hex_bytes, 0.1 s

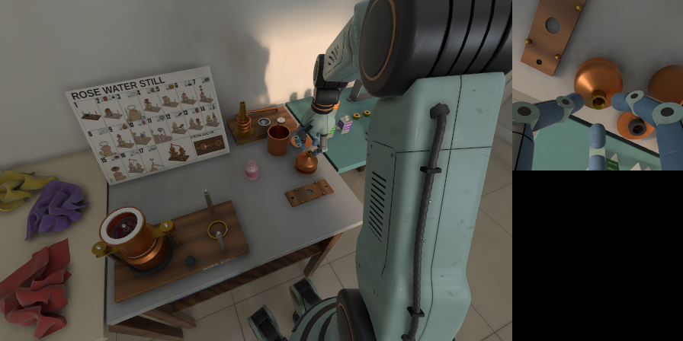R 176 521 516, 0 100 1, -36 -1 93, 33, tips 0 -25 146, 21 12 147, -21 12 147. Base. Camera 627, 0 78 63, 100 0 0

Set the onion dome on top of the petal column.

80180885D800800800D118008148007ED7F68008137F6800800800800
